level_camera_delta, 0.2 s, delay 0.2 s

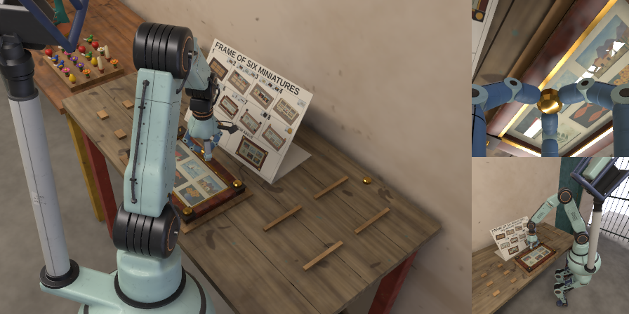R -82 1003 1071, 0 100 0, -72 0 -70, 21, tips 0 -20 132, 16 8 132, -15 8 132. Base. Camera 1075, 1 69 72, 100 -1 0

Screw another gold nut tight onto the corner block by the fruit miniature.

R439499591501469501485t500502499i497498498m504498498 B500500500
